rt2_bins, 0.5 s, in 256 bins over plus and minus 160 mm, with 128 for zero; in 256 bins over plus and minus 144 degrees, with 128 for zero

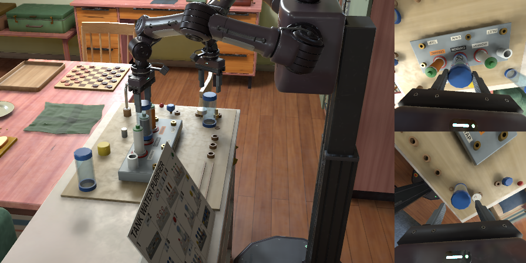R 383 -183 179, 0 0 -100, 86 -51 0, 71. L 593 51 197, 1 0 -100, 25 97 0, 57. Base. Camera 179 1505 922, 13 -86 -49, -99 -15 0

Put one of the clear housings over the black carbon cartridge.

0 128 128 128 128 128 128 89 128 128 127 128 128 128 132 128 128 128
